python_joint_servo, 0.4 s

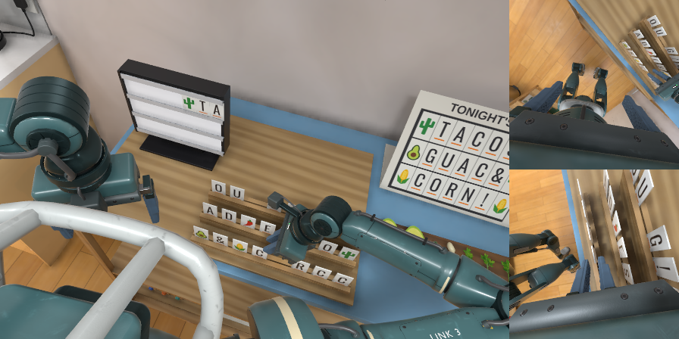R joints 52 99 -63 138 96 -53 -23, 316 -285 114, 24 38 -89, 85 -53 0, 16. L joints 131 15 -83 101 -48 98 -89, 289 -7 380, 0 0 -100, 0 -100 0, 110. Torso joints 419. Base. Camera 15 -125 832, 57 -19 -80, -24 -97 7
right.servo_j([0.906, 1.736, -1.102, 2.400, 1.680, -0.930, -0.396])
right.gripper.move(0.016)
left.servo_j([2.281, 0.258, -1.455, 1.755, -0.833, 1.703, -1.550])
left.gripper.move(0.110)
torso.move(0.419)
base.move(0.000, 0.000, 0.000)

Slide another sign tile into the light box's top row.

right.servo_j([0.887, 1.728, -1.122, 2.397, 1.651, -0.906, -0.395])
